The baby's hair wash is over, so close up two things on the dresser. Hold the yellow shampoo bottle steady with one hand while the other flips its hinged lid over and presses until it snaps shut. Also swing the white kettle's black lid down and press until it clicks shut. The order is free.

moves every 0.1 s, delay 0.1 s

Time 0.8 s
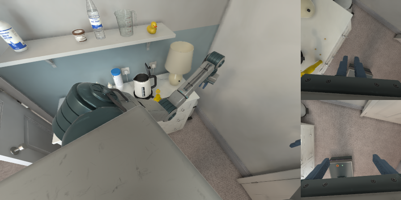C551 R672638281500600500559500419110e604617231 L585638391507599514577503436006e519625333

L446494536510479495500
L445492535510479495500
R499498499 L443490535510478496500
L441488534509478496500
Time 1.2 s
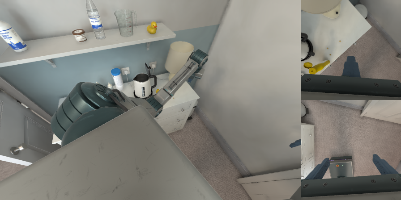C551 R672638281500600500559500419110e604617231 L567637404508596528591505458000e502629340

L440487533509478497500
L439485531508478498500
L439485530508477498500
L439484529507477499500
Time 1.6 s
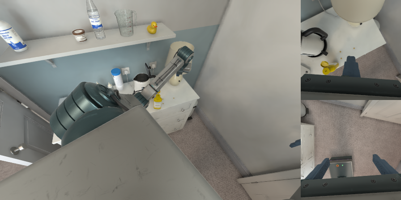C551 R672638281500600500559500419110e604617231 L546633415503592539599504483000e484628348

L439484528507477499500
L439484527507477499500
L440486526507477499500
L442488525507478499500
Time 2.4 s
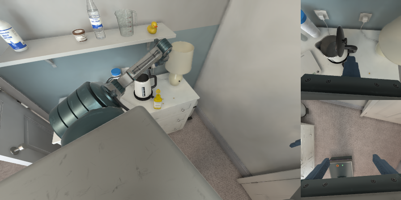C551 R672638281500600500559500419110e605617231 L509625433483586549595500532000e451615360

hold
hold
L500498498
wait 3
L499497497
hold
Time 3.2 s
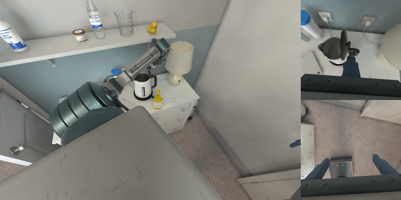C551 R672638281500600500559500419110e604617231 L507625434481585550594500535000e447613360

L499497497
hold
hold
L496510503
L492523508
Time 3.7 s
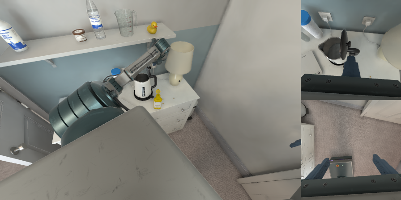C551 R672638281500600500559500419110e604617231 L507625434481585550594500535000e447613361

L485534510
L479535509
L471528502
L465519495
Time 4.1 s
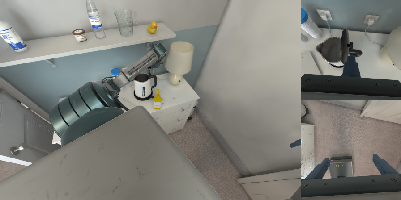C551 R672638281500600500559500419110e604617231 L503635437481585549594500535000e442613359

L464515489
L465517488
L470522488
L475526490
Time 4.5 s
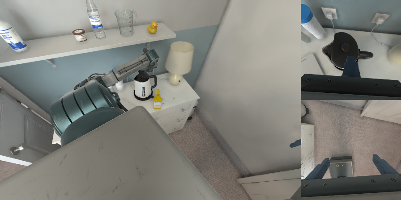C551 R672638281500600500559500419110e605617231 L491642435481585550594500535000e427606357

L481526492
L484525493
L487521494
L490517495
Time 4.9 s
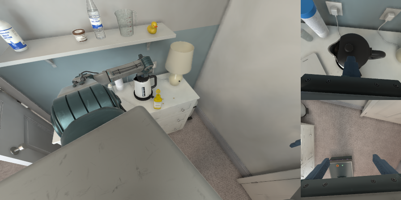C551 R672638281500600500559500419110e605616231 L484651433481585550594500535000e418601355

L493513496
L496511497
L498510498
L500509498
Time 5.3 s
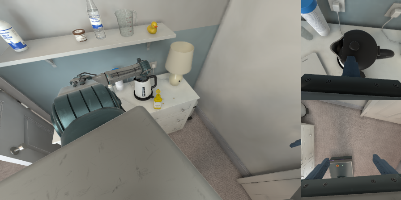C551 R672638281500600500559500419110e605617231 L481657432481585550594500535000e417602353

L500509498
hold
hold
hold
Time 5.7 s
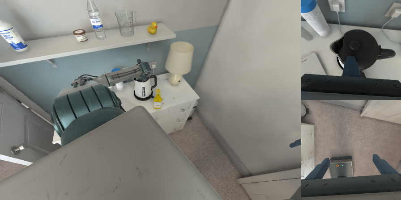C551 R672638281500600500559500419110e605617232 L481658433481584551594500535000e417604353

hold
L500494499
L500483498
R500499500 L504472492501501500500
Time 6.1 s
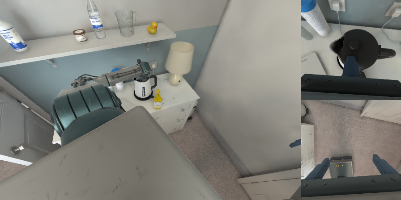C551 R672638281500600500559500419110e605616232 L481658432481584550594500535000e417604353

L508466483504503501540
L516474467508505501540
L522485456512507501540
L526494448514508500540
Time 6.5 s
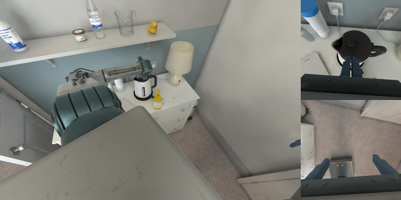C551 R672638281500600500559500419110e605616231 L485649425483581556595499531014e414596355

L527497446515509499540
L526499444515509499540
L526502443514510499540
L527508445512511499527
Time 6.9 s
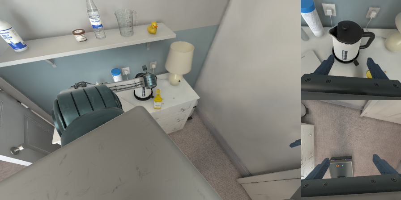C551 R672638281500600500559500419110e604616231 L494649407490570570598494520093e413609345

L529515448510512500500
L531524453509511501500
L532531458508510503500
L530538466508508504500
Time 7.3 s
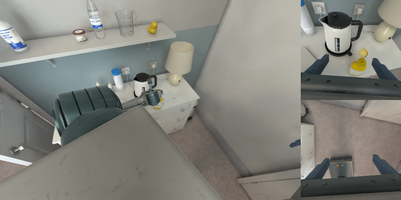C551 R672638281500600500559500419110e605616231 L505655391500562579600493506110e419632321

L527541474508506505500
L520539482507503505500
L513532489505502504500
L507520494503501503500
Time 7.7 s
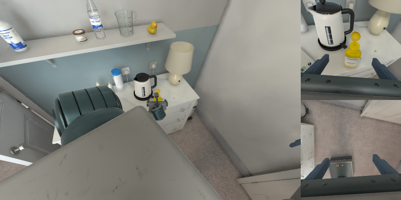C551 R672638281500600500559500419110e604616232 L513668383501555584600498500110e433647294

L502510498
hold
hold
hold
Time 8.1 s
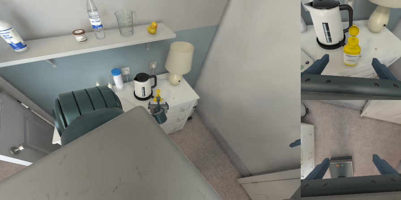C551 R672638281500600500559500419110e604616231 L514673382501553585600500499110e437649288

hold
hold
hold
L499499500
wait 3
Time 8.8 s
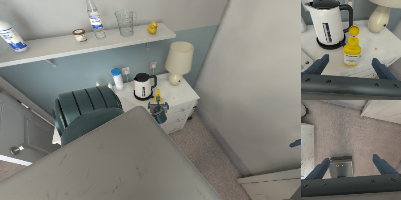C551 R672638281500600500559500419110e604616231 L514673382501553585600500499110e436649288

L500506508502500500500
L500515517503500500500
L501524526505500500500
L501529531506500499500
L502531534506501499500
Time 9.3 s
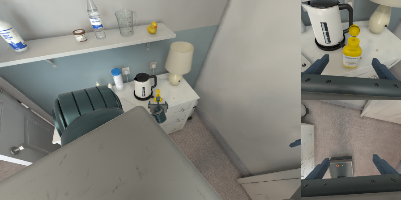C551 R672638281500600500559500419110e604616232 L514677387501551586600500499110e437649291

L501531534506501500500
L501528532505500500500
L501526529504500500500
L501522526
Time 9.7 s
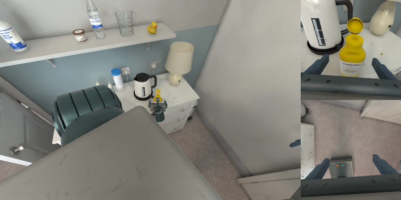C551 R672638281500600500559500419110e604616231 L515688399501544590600500499110e441649297

L500519523
L500514520
L500510516
L500506510
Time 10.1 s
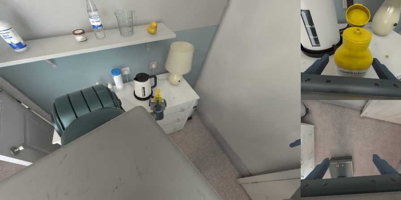C551 R672638281500600500559500419110e604616231 L515695407501543591600500499110e446649303

hold
hold
L499498499501500500460
L499498499501500500460
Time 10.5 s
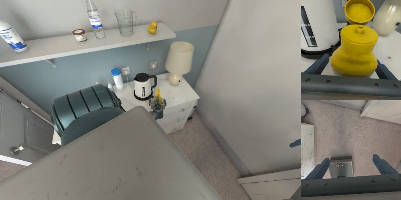C551 R672638281500600500559500419110e604616231 L515697410501543590600500499110e447649305

L499499499500500500460
L500499499500500500460
L500499499500500500476
hold
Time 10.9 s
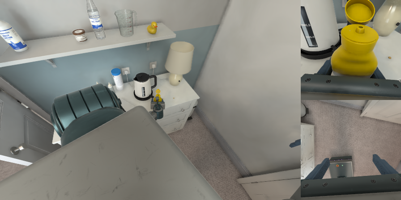C551 R672638281500600500559500419110e604616231 L515697410501542591600500499070e447649305

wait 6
L500498498
hold
hold
hold
R499499498500500500460 L505488496500502500500
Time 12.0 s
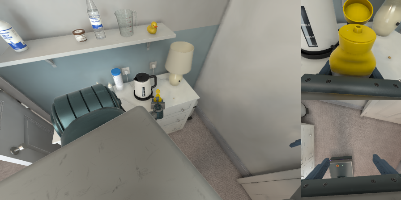C551 R672638281500600500559500419110e604616231 L515697410501542591600500499067e447649304

R499499498500500500460 L513478493500504500500
R500499498500500500460 L529471485500510500500
R500498498 L544472477500515500500
R500498498501500500460 L556479470500519500500
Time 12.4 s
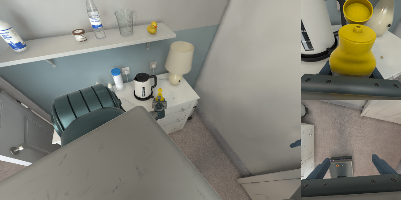C551 R672638281500600499559500419096e604617231 L521692407507543590600500492067e447649303

R500498498501500500460 L564485467500522499500
R500499498500500500460 L568491465500523499500
R499499499500499500460 L569494464500524499500
R498501506502496499473 L569496463501524500500
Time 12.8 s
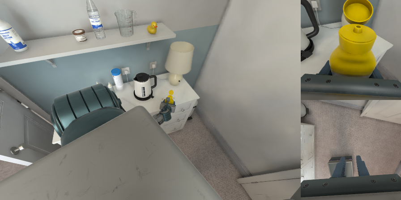C551 R672638281500600500559500419017e604616231 L543688397529543586595500467067e453652297

R497502513504491499500 L568497463500524500500
R495504522505486498500 L568497463500524500500
R494505528506481498500 L567497463500524499500
R493506533508479497500 L565497464500523499500
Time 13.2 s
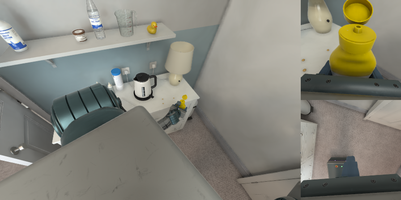C551 R671639286501600504568502427000e603616233 L566687385551543574582501443067e463654290

R493507535508478497500 L562497465500522499500
R492507535509478497500 L558497466500521500500
R492506535509478497500 L554497467500520500500
R492507535509478497500 L552497469500519500500
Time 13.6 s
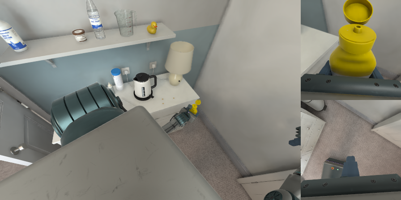C551 R669642298502599514585506447000e600616237 L587687373569542559565500424067e475654287

R492506535508478497500 L552497469500519500500
R492507535508478497500 L554496469500519499500
R492507535508478497500 L556497467499520500500
R491508534509478497500 L558497464499522500500
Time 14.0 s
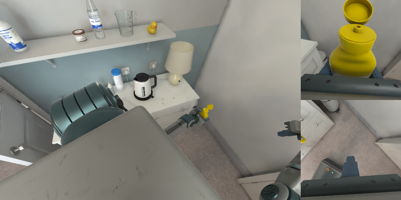C551 R666645311500597523596507472000e599614241 L605687363580542543547501412067e486653287

R491508534509478497500 L561497462500523500500
R490507533509478497500 L563497461500524500500
R490506533508478497500 L564497460500524500500
R490506532508479497500 L561496462499523500500
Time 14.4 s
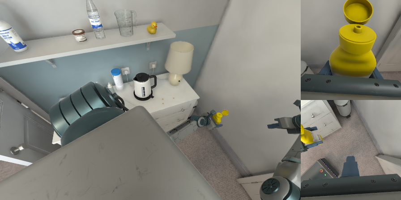C551 R664648323496594533600505498000e599610245 L626687351588542521522501403067e500649290

R490506530508480497500 L556496464499521500500
R491504526508482497500 L546496470500518500500
R492503520506485498500 L536496475500514500500
R494500511504491498500 L521496484500509500500
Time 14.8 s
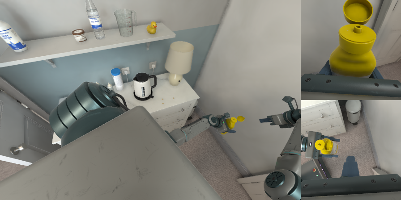C551 R661651333490592539598501522000e600604248 L645687340591542499499500400067e516641296

R495499504502496499500 L509496491
L501497497
hold
hold
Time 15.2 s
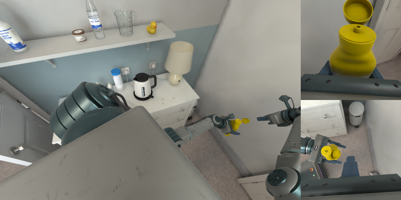C551 R660651336489591541596500528000e600602250 L649687337591542494493500400067e522638298

hold
hold
R499497498
R498496497
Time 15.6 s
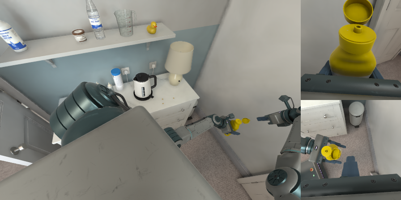C551 R660652336489591541596500527000e600602250 L649687337591542494493500400067e522637298

R497495497
hold
hold
hold
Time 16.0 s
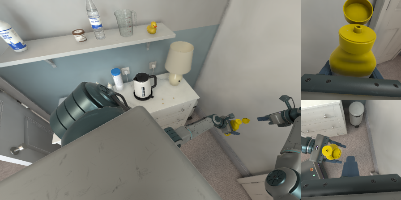C551 R660651335489591541596500527000e600603250 L649687337591542494493500400067e522637298

R494509499
R490519500
R484525500
R481522500
R479509500
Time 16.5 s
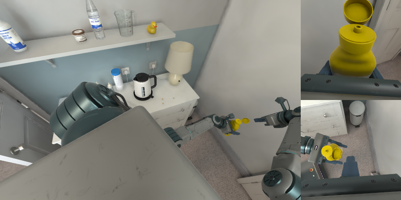C551 R657656336489591541596500527000e598605249 L649687337591542494493500400067e522637298

R478495500
R477487501
R475487502
R474491504
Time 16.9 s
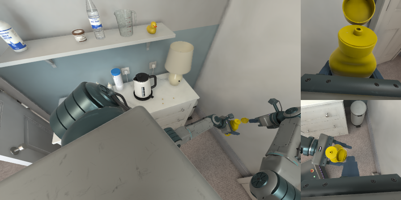C551 R651657336489591541596499527000e592611249 L648687337591541494493500400067e522638298

R475493507
R476497508
R477500508
R480502505
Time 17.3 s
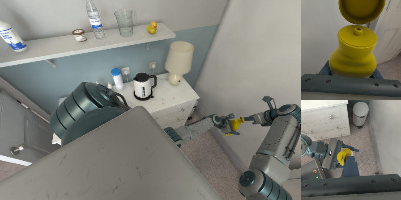C551 R643655338489591541596500527000e586615251 L649687337591542494493500400067e522637298

R483504503
R486505500
R489505499
R492507498 L499494499
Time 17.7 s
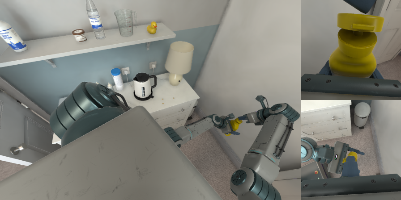C551 R637657340489591541596500527000e581617251 L649687337591542494493500400067e523637298

R496507499 L499491499
R497508499 L499488499
R498510499 L500485499
R498511498
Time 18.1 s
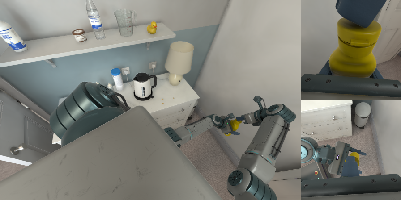C551 R635658340489591541596499527000e580618251 L649687337590542493493499400067e522638298

hold
L501489500
hold
hold
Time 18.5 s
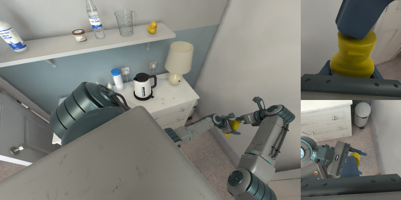C551 R635659340489590541596499527000e580618251 L649686337591542493493499400067e522638298

hold
R498495498 L499495500
R498484497 L499498500
R501474490 L499503500
R506468481500500500540 L496507500
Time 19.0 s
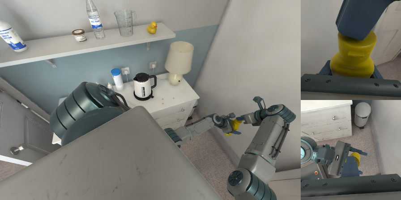C551 R635658340489591541596500527000e579618251 L649685337591541494494500400067e522638298

R512474464500500500540 L486505505500496501500
R515483450500500500540 L474501513500491501500
R512488441500500500540 L459499522500485501500
R507488441500500500540 L449497529500481500500
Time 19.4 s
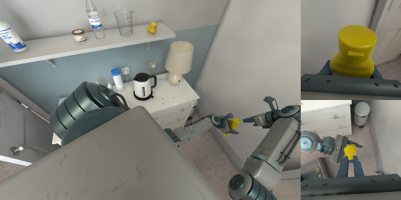C551 R639650330489591541596500527023e580622247 L646687339590542497497500400067e519640296

R502488450500499500540 L441496533500479500500
R500490462500499500540 L437496536499478500500
R499494478500499500529 L435497537499477500500
R499497490 L436498537500477500500
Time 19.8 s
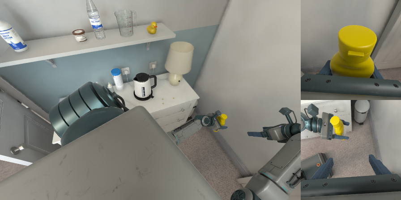C551 R641646313489591541596499528101e582629237 L628687350588543518520500402067e504648292

L439498536500477500500
L441497534500478501500
L443497532500479501500
L443497531500480501500
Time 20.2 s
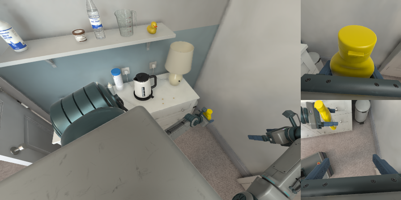C551 R641646310488591541596500528110e582630235 L607687362580544540545499411067e489652288

L443498531500480500500
L442498532500479500500
L439498533500478500500
L436497534500477501500
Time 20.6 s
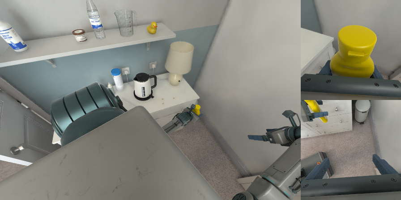C551 R641646310488591541596500528110e582630236 L588687373569544558565499424067e477654288

L433497535500477501500
L432497536500476501500
L432497536500476501500
L431498535500476501500
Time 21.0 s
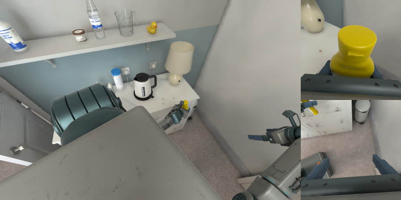C551 R642646310488591541596500528110e582630236 L566686385551545573582499443067e465654291

L431498535500476501500
R500499498 L430499534500476501500
L431500534500476501500
L433503532500476501500
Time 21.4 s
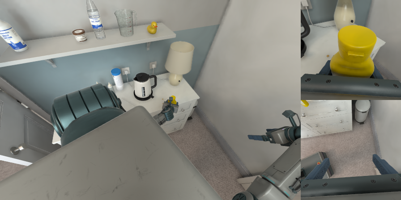C551 R642646310489591541596500528110e582630235 L543686397529546584595499468067e454652297

L439507528499479501500
L448510524499482501500
L461514517499486501500
L473516512500490501500
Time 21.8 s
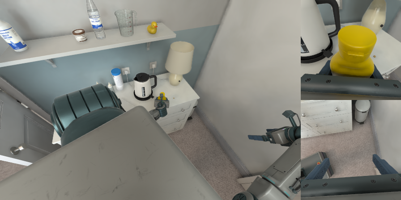C551 R642646310489591541596500528110e583630235 L522689407507546588600500492067e447649304

L484515506500494501500
L491513502
hold
L498503498
